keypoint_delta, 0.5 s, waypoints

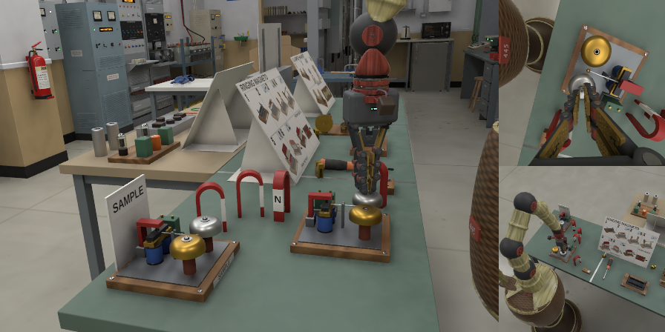R 217 301 803, 0 100 0, -99 0 -11, 7. Base. Camera 400, -1 31 95, 100 5 0

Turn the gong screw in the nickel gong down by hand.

R508500497483500478517500518 B500500500
